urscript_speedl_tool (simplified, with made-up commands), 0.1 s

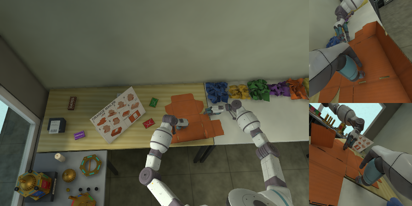R 435 1742 828, -54 84 8, -84 -54 -3, 18, tips 20 30 154, 23 83 155, 8 54 93. L 208 1754 701, 0 100 1, -93 1 -36, 8, tips 21 -38 153, 23 -77 155, 8 -55 93. Base. Camera 2578, -1 88 47, 100 1 0

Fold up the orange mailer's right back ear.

right: speedl(in_tool([0.000, 0.000, 0.000, 0.00, 0.00, 0.00]), a=5)
right: rq_move(217)
right: set_thumb([0.000, 0.000, 0.000])
right: set_index([0.000, 0.000, 0.000])
right: set_middle([0.000, 0.000, 0.000])
left: speedl(in_tool([0.000, 0.000, 0.000, 0.00, 0.00, 0.00]), a=5)
left: rq_move(222)
left: set_thumb([0.010, 0.012, 0.006])
left: set_index([0.000, 0.000, 0.000])
left: set_middle([0.000, 0.000, 0.000])
set_base([0.000, 0.000, 0.00])
